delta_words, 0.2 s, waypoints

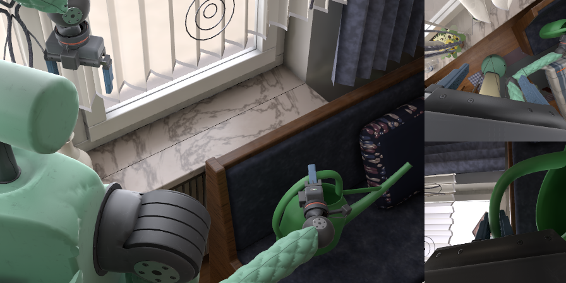R 269 1421 1291, 3 -6 100, 18 98 6, 19. L -296 921 1104, -2 100 5, 98 3 -20, 110. Camera 1851, -1 71 71, 100 2 0

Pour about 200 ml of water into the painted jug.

R left 27 up 75 near 20 ccw 3 close 19 L left 1 tipaway 0
